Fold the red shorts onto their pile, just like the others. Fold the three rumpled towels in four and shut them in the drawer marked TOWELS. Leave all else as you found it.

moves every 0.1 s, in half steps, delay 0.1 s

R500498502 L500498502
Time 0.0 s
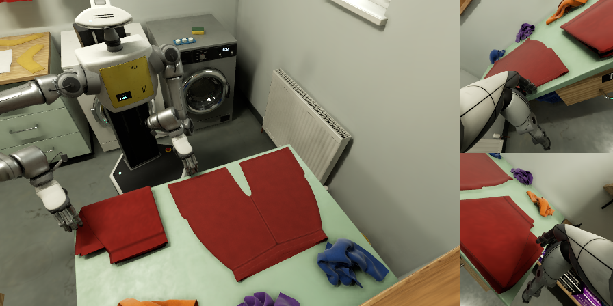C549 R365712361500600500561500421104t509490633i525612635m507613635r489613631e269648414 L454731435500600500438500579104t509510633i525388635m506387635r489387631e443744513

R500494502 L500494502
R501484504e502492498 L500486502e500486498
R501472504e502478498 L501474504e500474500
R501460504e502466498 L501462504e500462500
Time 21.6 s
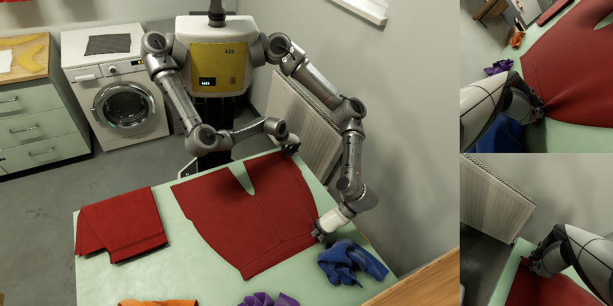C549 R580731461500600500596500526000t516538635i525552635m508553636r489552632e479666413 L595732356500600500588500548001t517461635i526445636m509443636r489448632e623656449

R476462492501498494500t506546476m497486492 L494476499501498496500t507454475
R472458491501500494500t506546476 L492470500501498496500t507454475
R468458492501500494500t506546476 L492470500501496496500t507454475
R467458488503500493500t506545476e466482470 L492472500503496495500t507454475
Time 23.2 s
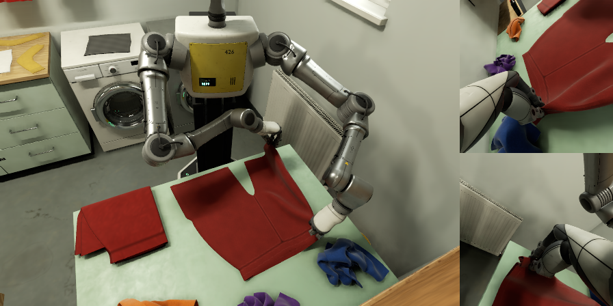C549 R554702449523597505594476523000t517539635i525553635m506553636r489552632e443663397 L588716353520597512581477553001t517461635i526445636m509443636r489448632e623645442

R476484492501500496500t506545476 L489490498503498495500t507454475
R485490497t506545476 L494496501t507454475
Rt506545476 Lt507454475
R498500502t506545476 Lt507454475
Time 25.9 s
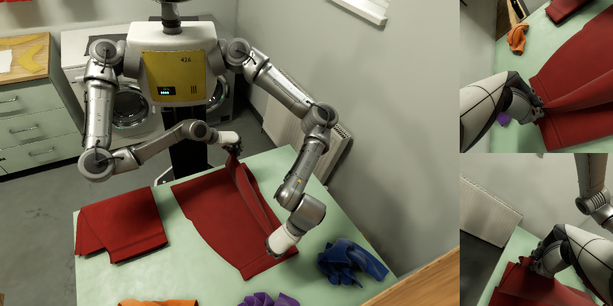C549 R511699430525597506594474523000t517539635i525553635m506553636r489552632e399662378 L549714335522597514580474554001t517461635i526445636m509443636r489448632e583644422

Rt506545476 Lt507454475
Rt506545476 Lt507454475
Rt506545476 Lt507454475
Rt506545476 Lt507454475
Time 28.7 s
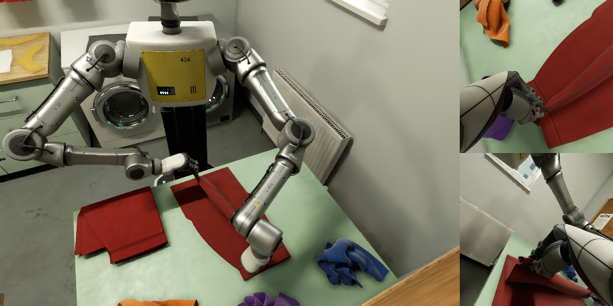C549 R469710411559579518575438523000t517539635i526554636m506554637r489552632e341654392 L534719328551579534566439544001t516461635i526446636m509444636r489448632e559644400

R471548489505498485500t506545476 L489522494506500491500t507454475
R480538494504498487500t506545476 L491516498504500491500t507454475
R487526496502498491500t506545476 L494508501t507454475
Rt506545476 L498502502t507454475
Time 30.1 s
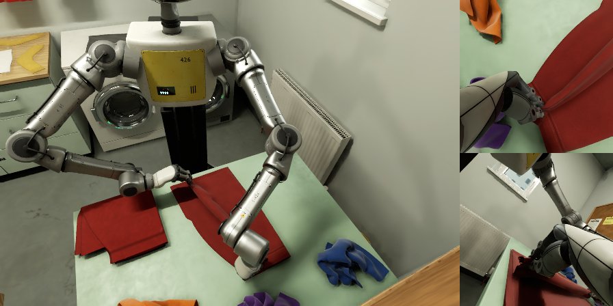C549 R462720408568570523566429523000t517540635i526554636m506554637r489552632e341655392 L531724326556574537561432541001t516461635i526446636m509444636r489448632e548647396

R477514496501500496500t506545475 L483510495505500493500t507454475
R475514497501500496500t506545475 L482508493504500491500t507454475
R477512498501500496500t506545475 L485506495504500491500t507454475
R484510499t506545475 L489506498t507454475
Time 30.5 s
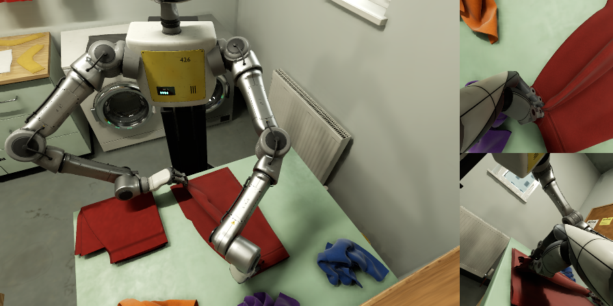C549 R458723407569568523565427522000t517540635i526554636m506554637r489552632e340655393 L528726325560569540558428538001t516461635i526446636m509444636r489448632e540648393

R490506500502500498500t506545475r500499499 L494504499501502496500t507454475
R496502501t506545475 Lt507454475
Rt506545475 Lt507454475
Rt506545475 L503496504500500500500t507454475
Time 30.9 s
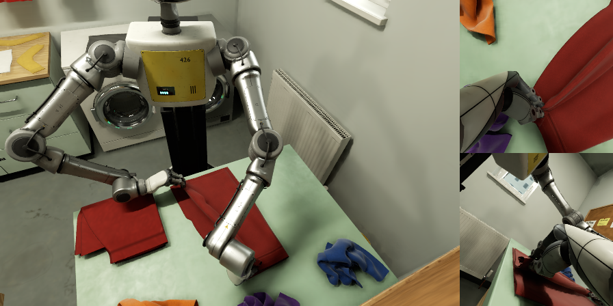C549 R456724406571566524563425521000t517540635i526554636m506554637r489553632e339656394 L526727324562567541555425537001t517461635i526446636m509444636r489448632e534648391

Rt506545475 Lt507454475
Rt506545475 Lt507454475
R499498504t505541479i493477488m500487492r500501500 Lt506458478i493523488m497513493r500499500
Rt502522490i497492496m501500496r500509501 Lt502476490i498506497m498501497r500491500
Rt499496498i500513500m502514500r500515500 Lt499502498i500487500m499486500r500482501
Rt497485500i501520500m502518500r500521500 Lt498513499i499481500m499486499r500481500
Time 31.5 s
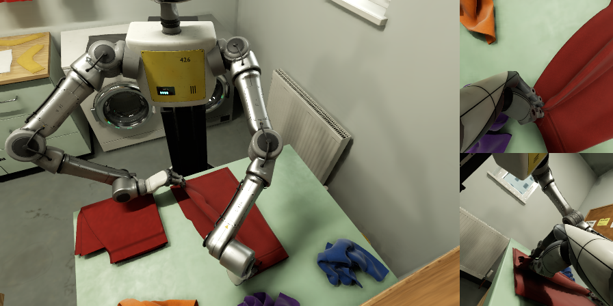C549 R456724406571566524563425521000t517540635i526554636m503554636r489553632e339656394 L526727324562567541555425537001t516461635i526445636m508444636r489448632e533648391

Rt497481500i500521500m502516499r500513499 Lt497518500i499480499m499482500
Rt498485501i499514499m501512499r500510500 Li499485499m499489500r500490499
Rt499495500i499505499m501506499r500505500 Lt499506500i499495499m500494500
R502498502t500501500i499500499m500502500r500503500 Lt500500501i500501500
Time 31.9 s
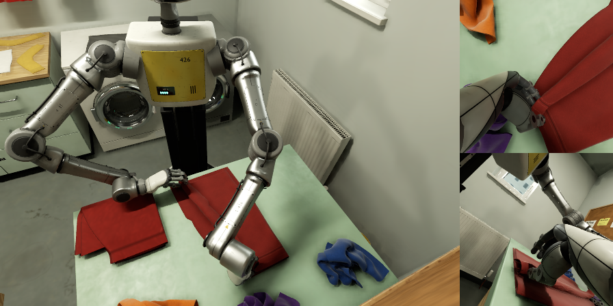C549 R456724407571566524563425521034t514525634i526576636m507574635r489574631e339655394 L527727324562567541555425537035t514475634i525423636m506425635r489427632e533648391

Ri500499500 Lt500499500m500499501
Rt500501500
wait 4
R502500502 L503500506
hold
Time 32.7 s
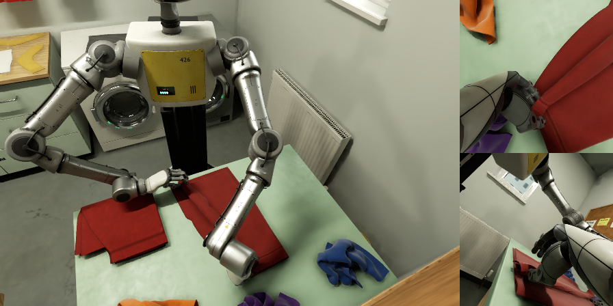C549 R456724407571566524563425521035t514525634i525576635m507576635r489577631e339655394 L526727324562567541555425537035t514475634i525424636m506424635r489423631e533648391

R503498504 Lm500498500
hold
Lm500498501
hold
R500498500t500498500i500502500m500502500r500503500 L501498504t500502500i500498500m500496501r500498500
R491492498499500504500t499495500i500506500m500506500r500506500 L492494502498500502500t499505500i500495500m500491500r500495500
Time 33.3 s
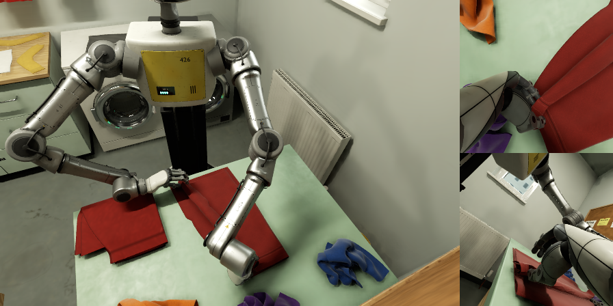C549 R456724407571566524563425521035t514525634i525576635m507576635r489577631e339656394 L527727324562567541556425537035t514475634i525424636m506424636r489423631e534648391

R482486493497500507500t499491500i500509500m500509500r500509500 L481488496497500507500t499508500i500492500m500486500r500492500
R471476489496500511500t498490500i500510500m500510500r500510500 L472480491494500509500t498510500i500490500m500482499r500490500
R465470487496502513500 L465474488492500512500m500485499r500492500
R469464488497506515500 L476470492490496512500m500495500e516484499
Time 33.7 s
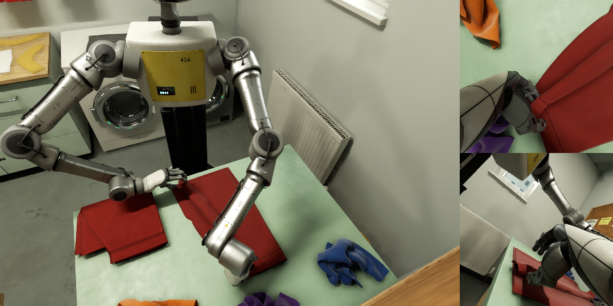C549 R452722405568570523566429522051t513517634i525585635m507585635r489585631e337651394 L523725323560570539558429539052t513482634i525416636m506412635r489415631e534648391

R480464492497510517500 L490468500489492514500m500503500
R491464494498514519500 L501466506489490514500m500506501
R495466495498518519500 L505466507487488515500m500505500
R497466494498520519500 L506464509487486515500
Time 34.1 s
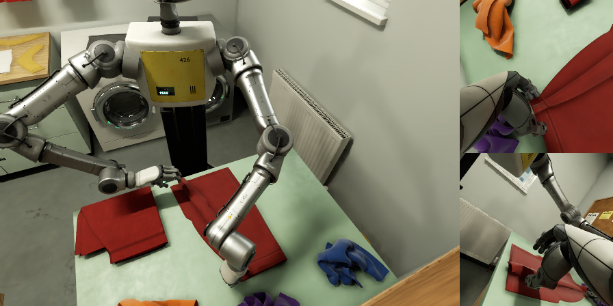C549 R447715402560578517576438519059t512513634i525588635m507588635r489589631e329642396 L519719321551578536563437546060t512487634i525412636m506409635r489411631e542645392

R498466492498520519500 L504464511489484514500
R500466492500520518500 L503466514489486514500
R502468489500520518500 L503466514489486514500
R504470487497522517500 L505466515487486515500
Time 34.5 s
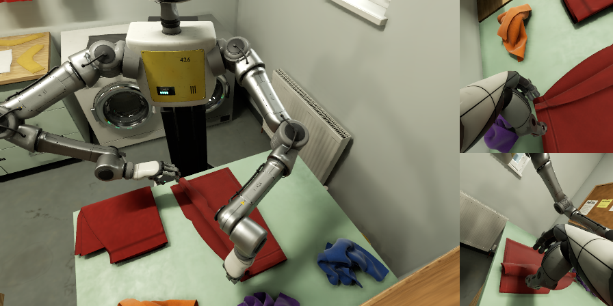C549 R446709400550586509586449508059t512513634i525588635m507588635r489589631e322641404 L519713323540586533563449558059t512487634i525412636m506411635r489411631e555643397

R506470487497522517500 L507466517488486513500
R508470486498520519500 L508464521488486513500
R509472484498520519500 L506464521489486514500
R509476482497520517500 L509466523489488514500
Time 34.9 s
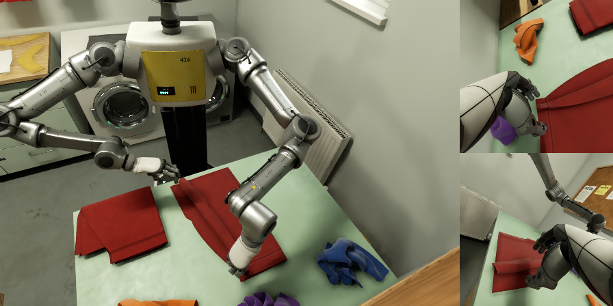C549 R446703396539592501592461495059t512513634i525588635m507588635r489589631e320646409 L520706326528592528561460568059t512487634i525412636m506411635r489411631e565643404

R509478484497518515500 L511468522490488512500e539494531
R510482488496514513500 L508474519492490510500e532492526
R508486490498512511500e518498476 L505480515493492507500
R505492495 L504488509
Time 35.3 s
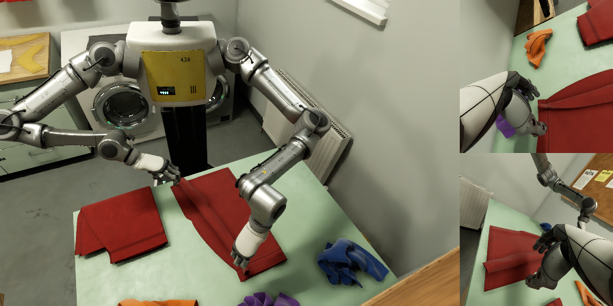C549 R448699392528596496594472483059t512513634i525588635m507588635r489589631e323650407 L521699330518596522558472576059t512487634i525412636m506411635r489411631e574642411

hold
hold
hold
hold
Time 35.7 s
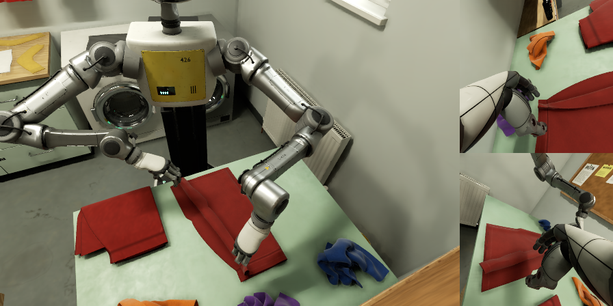C549 R448698391526597495595474480059t512513634i525588635m507588635r489589631e324649405 L521698330516596521557474578059t512487634i525412636m506411635r489411631e576642413

hold
hold
R499500504 L500498500
hold
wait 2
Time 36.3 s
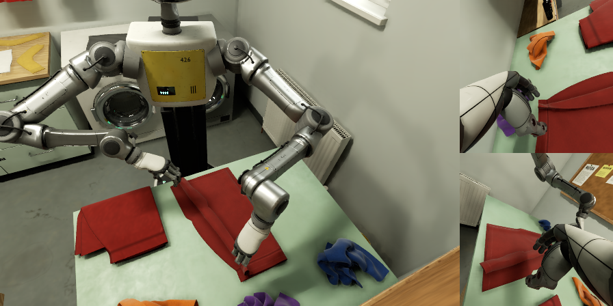C549 R448698392526596495595474481059t512513634i525588635m507588635r489589631e324649405 L521698330516596521557474578059t512487634i525412636m506411635r489411631e576641413

R515498503501498506500t501504500i500497500m500497500r500497500 L504502511498502502500t500497500i500503500m500503500r500503500
R532500506500496512500t501508500i500493500m500494500r500493500 L508508521498506502500t501494500i500507500m500507500r500507500
R549502509500492518500t502511500i500490500m500490500r500490500 L516514528496510503500t502491500i500510500m500510500r500510500
R559506509500490522500t502511500i500489500m500489500r500489500e586492420 L516520531496512503500t502489500i500511500m500511500r500511500
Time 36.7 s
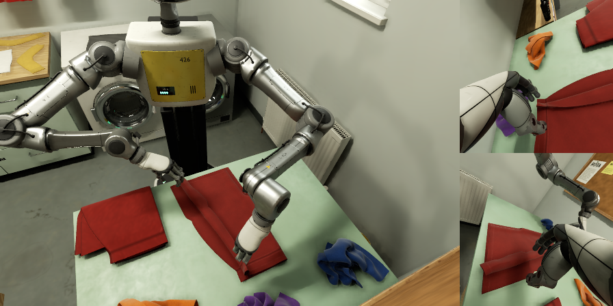C549 R452699392521598496596479482050t513518634i525584635m507584635r489585631e328649401 L522699332516597520560475576051t513483634i525416636m506416635r489415631e578642415

R565510510501490524500t500503500i500498500m500499500r500495500e603486415 L517524535497512505500t502491500i500505500m500505500r500505500
R565516510501490526500t501516497i499491499m500496499r500495500 L514528538497512505500t500497500i500505500m500505500r500505500
R561522510501488528500t500499500i500499500m500498500r500498500 L511530537497514505500t500498500r500503500
R555526510501488528500t500501500i500497500m500495500r500497500 L507532533497514505500t500499500m500501500
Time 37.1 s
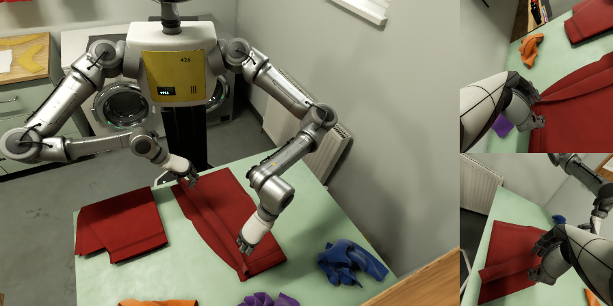C549 R463701393505600497599494489035t515527634i525577635m507579635r489577631e348648384 L525704338515598516566478572034t515474634i525424636m506423635r489423631e583644421

R549530511501488526500t500503500i500498500m500499500r500499500 L504536532497514505500t501488497i499508498m500503499
R543534510501488526500t502521494i499489497m500496498 L501538528496514503500t500499500i499500500m500501500
R536538509501488526500t500499500i500501500m499500500 L499538527496514503500t500496499i500502499m500502499
R532540508501490526500i500503501m500500501 L495540525497514505500t499505502i500496501m500499501
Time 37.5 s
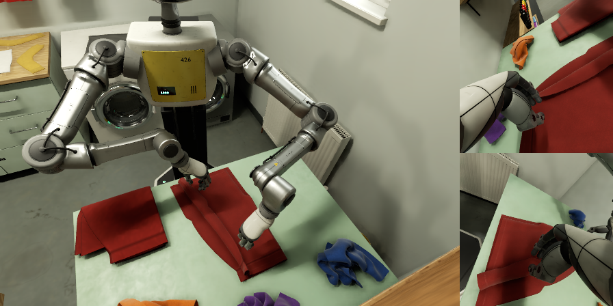C549 R473708395485599498599515497021t516535633i524570634m507574634r489574631e370645374 L527712344513598512574482565023t516468633i524431635m506427635r489426631e586648427

R526542507501488526500 L494540522497514505500
R520544506501488524500 L492542520496512503500
R513548506500488520500t500498501 L489542516498510500500
R507552507499488515500 L484542513498508500500
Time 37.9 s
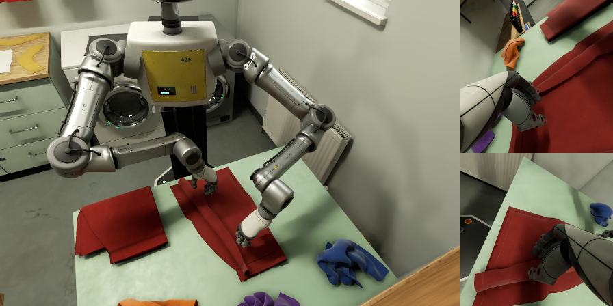C549 R478717396467594497594533506029t515528634i524574635m507574635r489574631e388643370 L526721348512599509580485558030t515472635i524427635m506426636r489426631e586652431

R503546506498488511500 L485534507
R501536504499492506500 L487528507500502500500
R501518504498496502500
R498506502 L496504503
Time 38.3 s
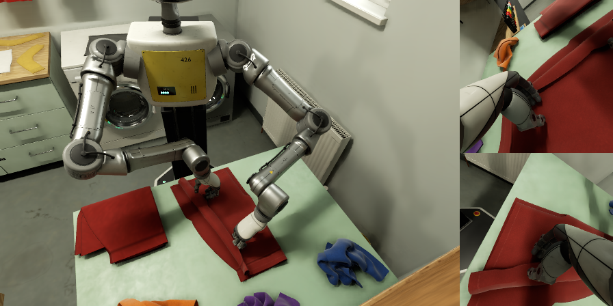C549 R479728397458591494590542513030t515527634i524574635m507574635r489574631e397646371 L523729350512599508582486555030t515473635i524427636m506426636r489426631e584657431

hold
hold
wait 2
R498498500 L496496501
R496498501
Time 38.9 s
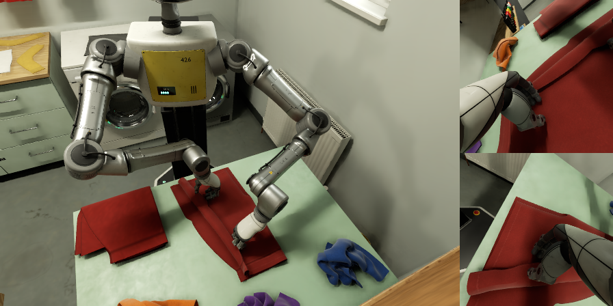C549 R479728397458591493590542513030t515527634i524574635m507574635r489574631e397646371 L523729350512599508582486555030t515473635i524427636m506426636r489426631e584657431

hold
R496498501
hold
hold
R491498498 L492498500
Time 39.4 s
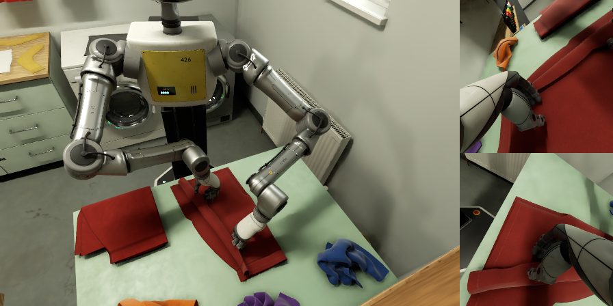C549 R479728396458591494590542513030t515527634i524574635m507574635r489574631e396646371 L523729350512599508582486555030t515473635i524427636m506426636r489426631e584657431

R483498495 L485498495
R472500491 L476498490
R465500488 L469498490
R462500485 L463498489
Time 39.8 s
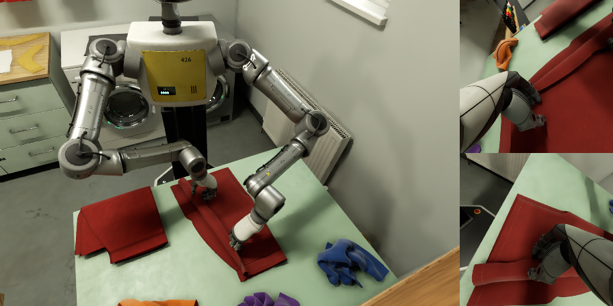C549 R476728395458591493590542513030t515527634i524574635m507574635r489574631e393646371 L521729349512599508582486555030t515473635i524427636m506426636r489426631e582658429

R460498485e467482496 L463498487
R458498484e465480497 L460498485
R458498484e463486499 L462498485
R460500485 L460498485
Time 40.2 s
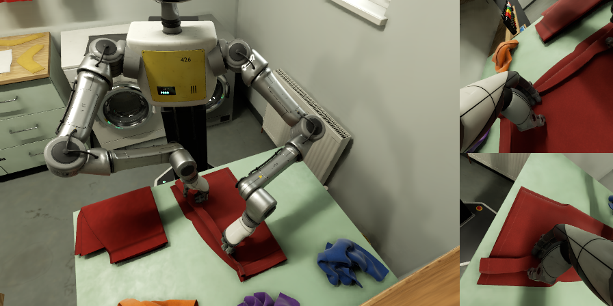C549 R467728391459591493590542513030t515527634i524574635m507574635r489574631e386643371 L512729345512599508582486555030t515473635i524427636m506426636r489426631e578660425

R458500486 L461498487
R458500484m500499500 L460496485
R458498484 L460496485
R456492482 L458490484
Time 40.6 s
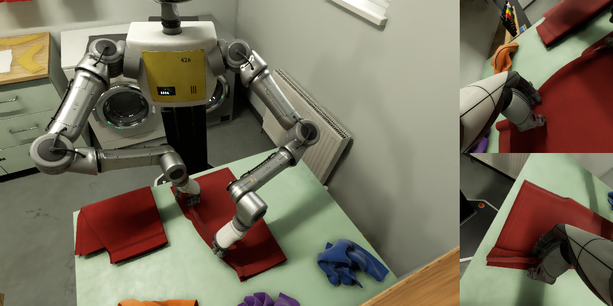C549 R459728388459591493590542513030t515527634i524574635m507574635r489574631e377641371 L504729342512599508582486555030t515473635i524427636m506426636r489426631e573662420

R456486484 L456486484
R469482488500502498500 L467480488498498500500
R485478495501506496500 L483478497500494500500
R493472497500510492500 L494472503500490500500
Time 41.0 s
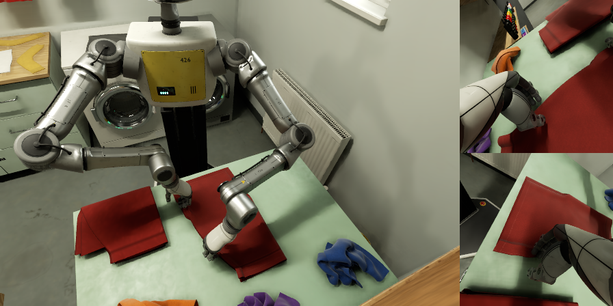C549 R452725385460591494591541512030t515527634i524574635m507573635r489574631e369638372 L497727339512599508582486556030t515473635i524427636m506426636r489426631e567662416

R497466496500512490500 L498468509500488500500
R499460496502512487500 L496462513498488500500
R499456496502512487500 L497458515500488500500
R501452496502512487500 L497456515500490500500
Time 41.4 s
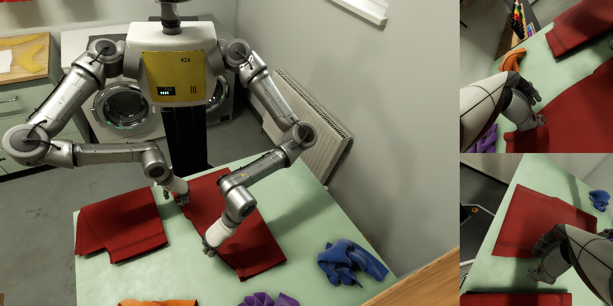C549 R452718384467594498594533505030t515527634i524574635m507573635r489574631e362635374 L496720340511599508577486562030t515473635i524427636m506426636r489426631e569661416

R501454496500510490500 L497458517500490500500e512482500
R501460494500508492500 L499464516500492500500
R501470496501506494500 L498470513500494500500
R500482498 L499482506500496500500
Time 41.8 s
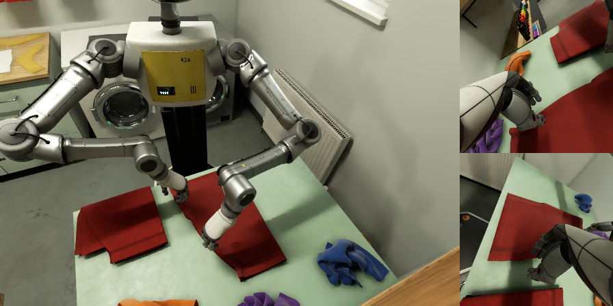C549 R452709382474596500596526498030t515527634i524574635m507573635r489574631e357631375 L496712343510599509573486567030t515473635i524427636m506426636r489426631e572658417

hold
hold
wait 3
R501500504 L501498504
hold
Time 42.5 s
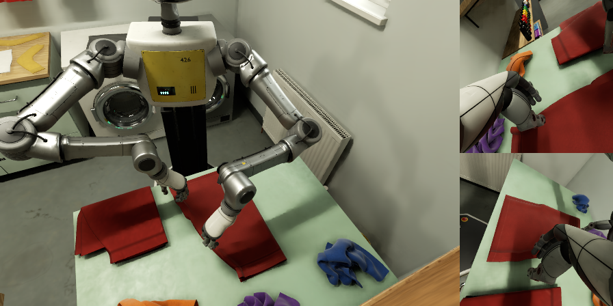C549 R452708382474597501597526498030t515527634i524574635m507573635r489574631e356630376 L496711344510599509572486568030t515473635i524427636m506426636r489426631e572657417

hold
R500498502
hold
L498498502
B495495504
B487487510
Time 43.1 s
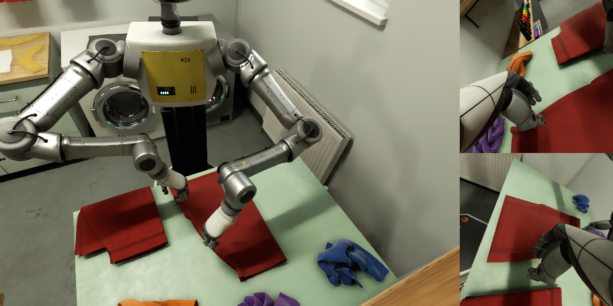C549 R452708382474597501597526498030t515527634i524574635m507573635r489574631e356630375 L496711344510599509572486568030t515473635i524427636m506426636r489426631e573657417

B478478518
B470471525
B463463531
B458457535
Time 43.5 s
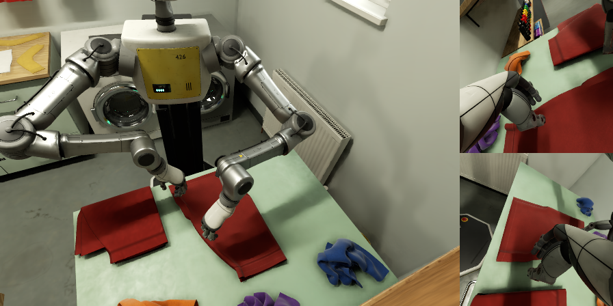C549 R449708389474597500597526502030t515527634i524574635m507573635r489574631e352630378 L494711353510599510569486571030t515473635i524427636m506426636r489426631e567657430

B455454538
B453453539
B454453539
B456455537
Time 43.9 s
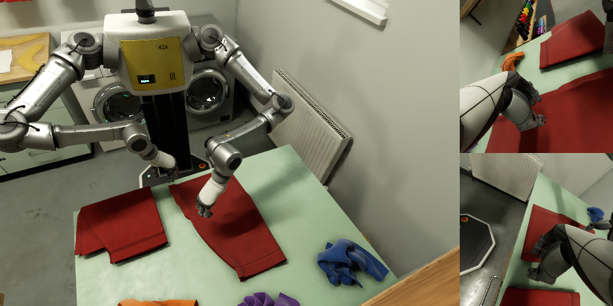C549 R438708405474597497596526513030t515527634i524574635m507573635r489574631e344630384 L487710374509599511561486578030t515473635i524427636m506426636r489426631e552657458

B460460533
B466467528
B474474522
B483483514
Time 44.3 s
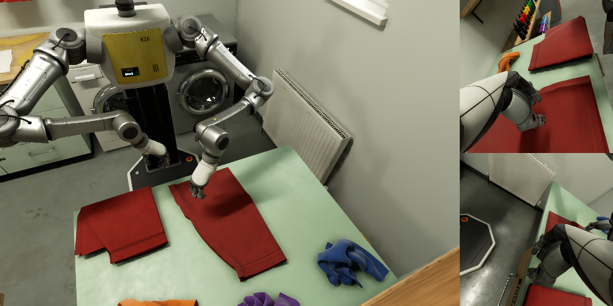C549 R427708419475597494594526522030t515527634i524574635m507573635r489574631e336630388 L479710392508599511553486584030t515473635i524427636m506426636r489426631e535657482

B492492507
hold
hold
hold
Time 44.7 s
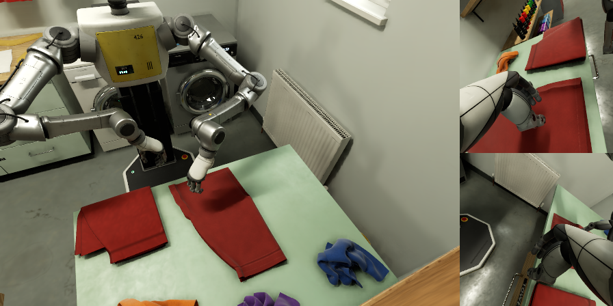C549 R424708421475597494594526524030t515527634i524574635m507573635r489574631e334630389 L477711397507599512550486585030t515473635i524427636m506426636r489426631e530657488

hold
hold
hold
hold
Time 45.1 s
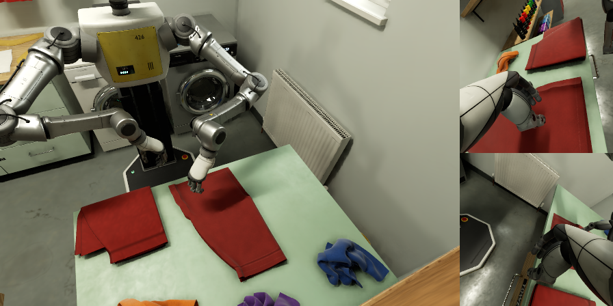C549 R425708422475597493594526524030t515527634i524574635m507573635r489574631e334630389 L477710397507599512550486585030t515473635i524427636m506426636r489426631e531657488

hold
hold
hold
R507500495500506498500t500498500i500503500m500503500r500503500 L506498501500496500500t500502500i500498500m500498500r500498500
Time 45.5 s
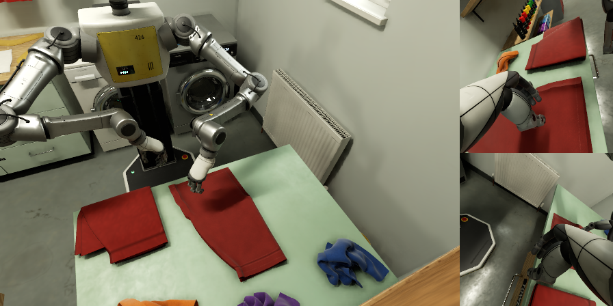C549 R425708422475597494594526524030t515527634i524574635m507573635r489574631e334630389 L477711397507599512550486585030t515473635i524427636m506426636r489426631e531657488

R515500485500512498500t499494500i500506500m500507500r500506500 L514500499498492500500t499505500i500494500m500495500r500494500
R526502475497518496500t499491500i500509500m500510500r500509500 L524500497498488500500t499508500i500491500m500492500r500491500
R532502467497522494500t498489500i500511500m500511500r500511500 L530500496498486500500t498510500i500489500m500490500r500490500
R537504462497528494500t498489500i500511500m500511500r500511500 L534502495496484501500t498511500i500489500m500489500r500489500
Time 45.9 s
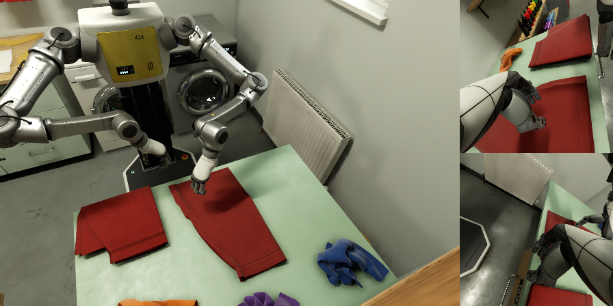C549 R429709418476597495596524515044t514521634i525581635m507581635r489582632e335632389 L481711396506599511545487588043t514478635i524420636m506420636r489419631e531658490

R541502459497530494500t498489499i500511500m500511500r500511500 L536502497496482501500t498512500i500489500m500489500r500489500
R543502459496530493500 L538502497496480499500m500492500r500492500
R543504457496530493500 L538502497496480499500t499505499
R543504457496530493500 L538502495496482499500
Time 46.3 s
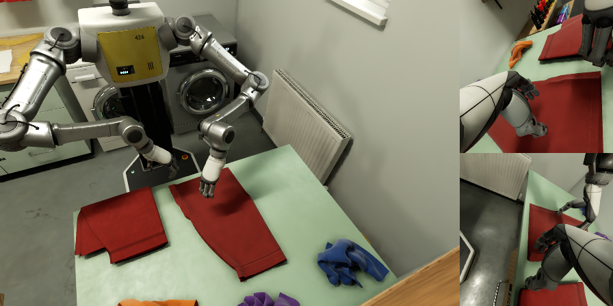C549 R438710409479598498598520494068t512509634i525593635m507593635r489594632e338637389 L489712395504599510533489594067t512491635i524408636m506407636r489407631e532659493

R541504457496530493500 L538500495496482501500
R541504457496530493500 L536500495496482501500
R541504457496530493500e531518504 L536502495496480501500
R543502459495530493500e534520506 L538502495496480499500
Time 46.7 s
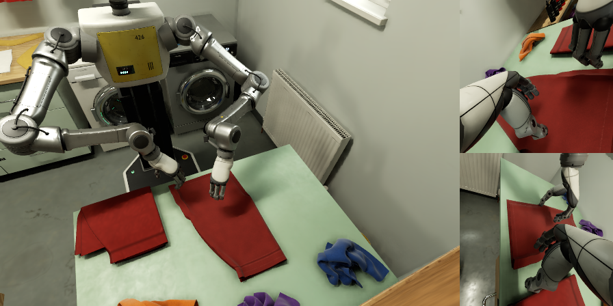C549 R447711399484599501595516472069t512508634i525593635m507594635r489594632e343642390 L497712393503600507520492598069t512492634i524407636m506407636r489406631e533660496

R543502459495530493500e536522507 L538500495496482499500
R543502457496530493500 L536500495498482498500
R543504457496530493500 L536502495498480500500
R541504457495530493500 L536502495496480501500
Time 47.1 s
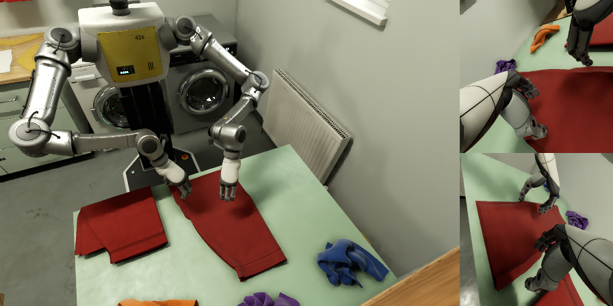C549 R456712390488599502587511452069t512508634i525593635m507594635r489594632e351646391 L505713392502600506506494600069t512492634i524407636m506407636r489406631e533661498

R541504457495530493500 L538500495496482499500
R541502459496530493500 L538500495496482499500
R541502459496530493500 L536500495496482499500
R541502459495530493500 L536502495496480501500
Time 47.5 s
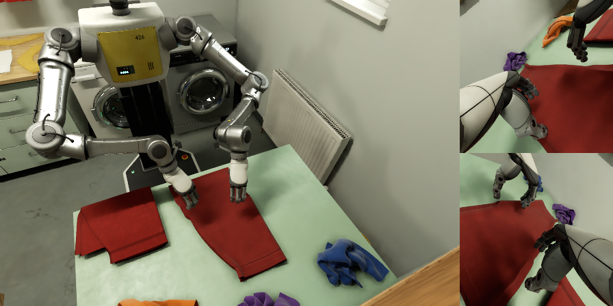C549 R465713381493600503575507434069t512508634i525593635m507594635r489594632e359650394 L513713390501600503493497600069t512492634i524407636m506407636r489406631e533663500

R541504459495530493500e554512516 L536502495496480501500
R539502460495528493500 L532502496498482498500
R535500462497526494500 L530500496498484498500
R527500472497522494500 L522498498498488498500
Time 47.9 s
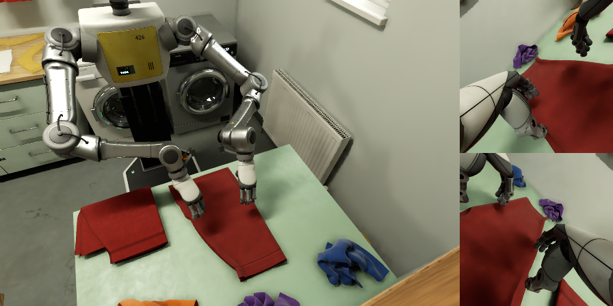C549 R474714372497600501560503420069t512508634i525593635m507594635r489594632e369653397 L520714389500600501479499598069t512492634i524407636m506407636r489406631e533664501

R519500480497516494500 L516498499498490498500
R508500490 L506498499
L500498500
R498498500498500500500
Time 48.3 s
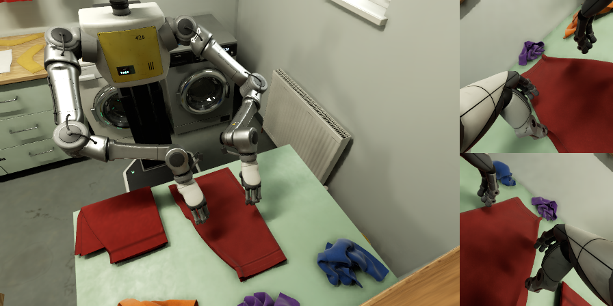C549 R478714368500600501552501415069t512508634i525593635m507594635r489594632e375654399 L524714388500600500474500596069t512492634i524407636m506407636r489406631e532665501

hold
R498498502
R498504502 L498504502
R500512502500502500500 L498512500500498500500
